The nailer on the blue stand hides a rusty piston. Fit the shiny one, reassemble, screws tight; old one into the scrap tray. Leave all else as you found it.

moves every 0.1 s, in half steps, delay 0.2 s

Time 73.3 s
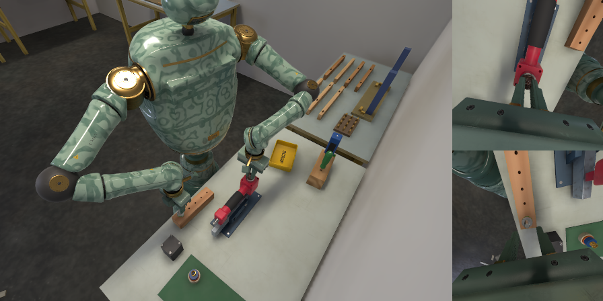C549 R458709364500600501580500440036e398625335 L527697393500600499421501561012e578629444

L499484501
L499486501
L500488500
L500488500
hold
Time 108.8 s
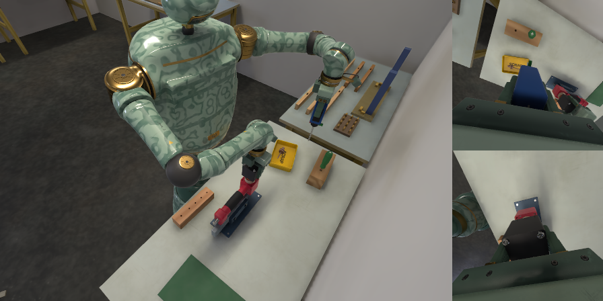C549 R528690393500600500579500439058e473625346 L589645431500600500457500410042e593610501

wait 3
R500500500500502500500
R500504500
R499508501
R497508500
R497508500
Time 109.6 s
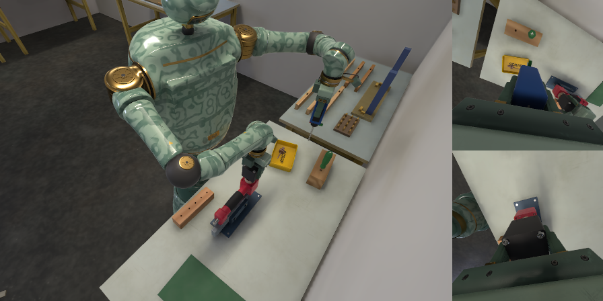C549 R529691393500600500578500438058e473626346 L589645431500600500457500410042e593610501

R497510500
R499510501
R499510501
R500508500
R500508500
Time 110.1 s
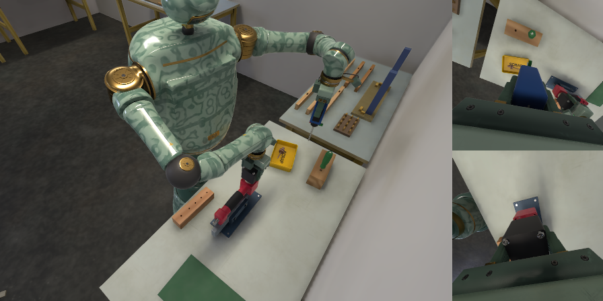C549 R528694393500600500578500438058e473628347 L589645431500600500457500410042e593610501

R500508500
hold
R497500500
hold
hold
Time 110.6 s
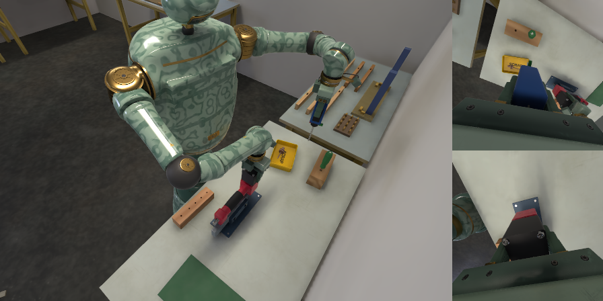C549 R528696393500600500578500438058e473629347 L589645431500600500457500410042e593610501

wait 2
R499500501
R499504501
R499508501
R499508501
R497508500
R499510499
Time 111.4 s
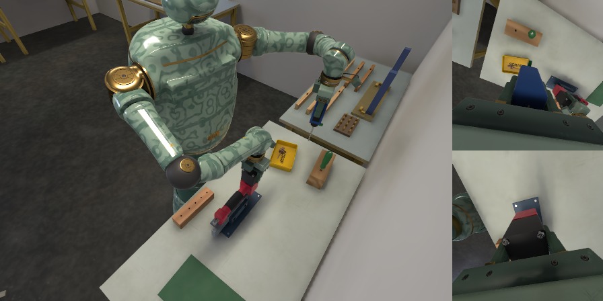C549 R528697393500600500578500438058e473630347 L589645431500600500457500410042e593610501

R500508500
R499498501
hold
hold
hold
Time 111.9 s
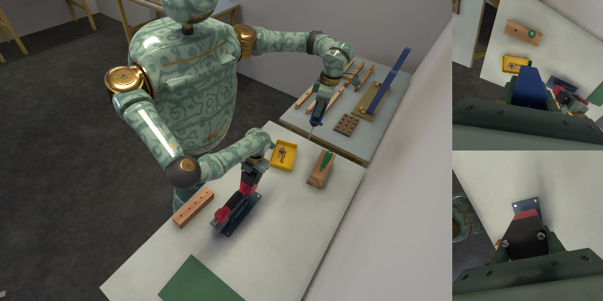C549 R528699393500600500578500438058e473630348 L589645431500600500457500410042e593610501

hold
hold
R500498500500500500524
hold
hold
